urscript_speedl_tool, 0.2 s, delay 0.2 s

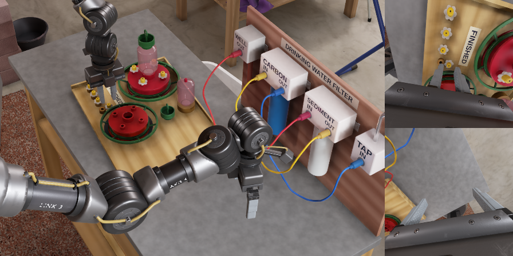R 119 1150 953, 0 100 0, 18 0 -98, 110. L -264 1324 1484, 0 100 1, 90 0 45, 26. Camera 1388, 0 70 71, 100 0 0

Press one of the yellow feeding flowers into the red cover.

speedl(in_tool([0.000, 0.000, 0.000, 0.00, 0.00, 0.00]), a=5) # right
rq_move(0) # right
speedl(in_tool([0.000, -0.001, 0.011, 0.00, 0.00, 0.00]), a=5) # left
rq_move(194) # left
